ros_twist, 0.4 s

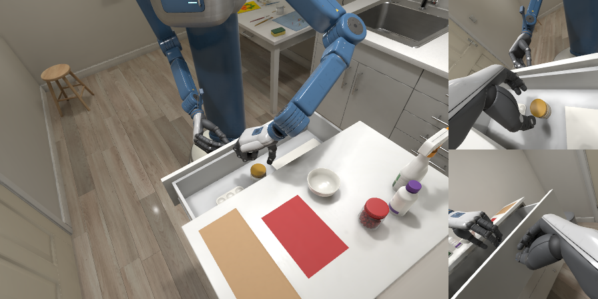R 471 188 113, 26 91 -33, 96 -27 0, 3, tips 22 53 177, 30 81 178, 6 74 178, -18 75 173, -40 77 155. L 555 349 149, 1 1 -100, 17 98 1, 77, tips 22 -17 177, 34 -115 178, 9 -115 178, -14 -57 92, -31 -56 83. Camera 1196 475 945, -62 -25 -74, -24 96 -12

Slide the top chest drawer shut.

right_twist: {linear: {x: 0.001, y: 0.000, z: 0.000}, angular: {x: 0.00, y: 0.00, z: 0.00}}
right_gripper: {position: 0.000}
right_thumb: {thumb_x: -0.002, thumb_y: 0.010, thumb_z: 0.000}
right_index: {index_x: 0.000, index_y: -0.015, index_z: 0.000}
right_middle: {middle_x: 0.000, middle_y: 0.000, middle_z: 0.000}
right_ring: {ring_x: 0.000, ring_y: 0.000, ring_z: 0.000}
right_little: {little_x: 0.000, little_y: 0.000, little_z: 0.000}
left_twist: {linear: {x: -0.015, y: 0.020, z: 0.230}, angular: {x: 0.00, y: 0.00, z: 0.00}}
left_gripper: {position: 0.077}
left_thumb: {thumb_x: 0.000, thumb_y: 0.000, thumb_z: 0.000}
left_index: {index_x: 0.000, index_y: 0.000, index_z: 0.000}
left_middle: {middle_x: 0.000, middle_y: 0.000, middle_z: 0.000}
left_ring: {ring_x: 0.000, ring_y: 0.000, ring_z: 0.000}
left_little: {little_x: 0.000, little_y: 0.000, little_z: 0.000}
